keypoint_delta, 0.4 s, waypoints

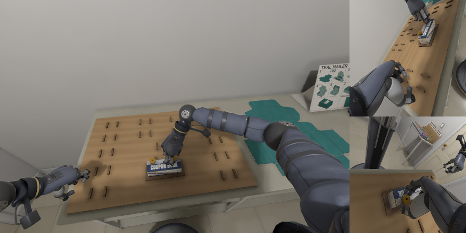R -1 598 298, 0 100 0, -62 0 -79, 35, tips 15 21 124, 24 72 125, 6 72 125, -10 40 66, -21 39 59. L -355 565 164, 0 100 0, -53 0 -85, 18, tips 17 -24 106, 17 -70 108, 6 -44 74, -10 -41 66, -21 -39 60. Base. Camera 1551, 0 73 68, 100 0 0

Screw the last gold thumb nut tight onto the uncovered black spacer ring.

R500500500456501506542500493t500501500i500500500m500500500r500500500l500500500 L500500500497500496502500504t499500500i500500500m500500500r500500500l500500500 B500500500
